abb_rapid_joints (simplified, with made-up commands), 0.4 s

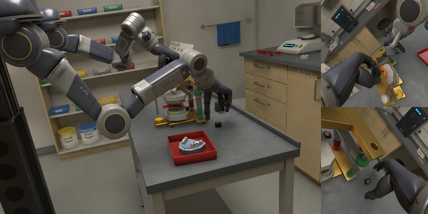R joints 2 40 -11 71 20 -75 -19, 624 -105 56, 0 0 -100, 87 48 0, 83, tips 15 -2 125, 24 95 126, 6 96 126, -10 40 66, -22 39 60. L joints 13 66 -66 100 31 -102 63, 502 9 183, 0 0 -100, -100 1 0, 24, tips 15 -26 125, 23 -64 125, 7 -64 125, -10 -43 56, -22 -42 51. Torso joints 643. Base. Camera 285 -940 393, 16 94 -31, 97 -21 -13
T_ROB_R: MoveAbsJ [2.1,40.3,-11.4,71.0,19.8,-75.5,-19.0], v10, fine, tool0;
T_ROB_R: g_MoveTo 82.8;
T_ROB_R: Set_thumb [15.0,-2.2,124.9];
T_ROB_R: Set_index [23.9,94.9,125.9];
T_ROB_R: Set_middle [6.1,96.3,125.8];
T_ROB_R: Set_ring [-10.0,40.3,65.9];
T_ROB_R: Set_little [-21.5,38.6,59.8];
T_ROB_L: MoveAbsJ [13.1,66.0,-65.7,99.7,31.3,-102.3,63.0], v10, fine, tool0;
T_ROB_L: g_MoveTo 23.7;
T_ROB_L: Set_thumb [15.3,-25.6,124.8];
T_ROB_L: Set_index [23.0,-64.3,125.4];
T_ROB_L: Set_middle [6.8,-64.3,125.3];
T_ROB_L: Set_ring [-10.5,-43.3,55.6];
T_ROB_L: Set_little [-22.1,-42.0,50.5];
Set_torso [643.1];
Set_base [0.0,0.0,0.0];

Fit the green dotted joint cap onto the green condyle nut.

T_ROB_R: g_MoveTo 48.3;
T_ROB_R: Set_thumb [15.0,15.6,124.7];
T_ROB_R: Set_index [23.9,77.6,125.7];
T_ROB_R: Set_middle [6.1,76.8,125.8];
T_ROB_R: Set_ring [-10.0,40.5,65.7];
T_ROB_R: Set_little [-21.3,38.5,59.8];
T_ROB_L: MoveAbsJ [14.2,63.9,-67.2,99.9,29.6,-100.2,62.8], v40, fine, tool0;
T_ROB_L: g_MoveTo 8.7;
T_ROB_L: Set_thumb [17.2,-45.5,119.6];
T_ROB_L: Set_index [21.4,-53.6,122.2];
T_ROB_L: Set_middle [6.6,-56.0,122.1];
T_ROB_L: Set_ring [-10.7,-43.6,55.4];
T_ROB_L: Set_little [-21.4,-41.2,51.1];
Set_base [-0.1,-0.2,0.0];
